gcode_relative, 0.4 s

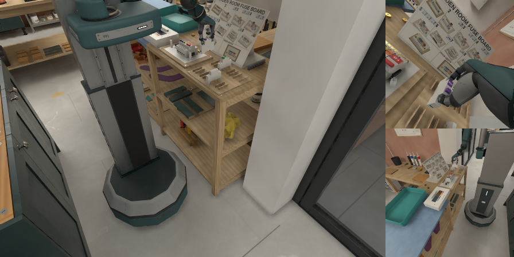R 38 486 1017, 0 0 -100, -1 100 0, 25, tips 16 19 124, 15 73 125, 6 44 63. Base. Camera 955 -214 1486, -61 39 -68, 57 82 -3

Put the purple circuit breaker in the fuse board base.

G91 G1 X0.0 Y0.0 Z0.0 A0.0 B0.0 C0.0 S10.1
M100 (base) -44.7 0.0 0.0
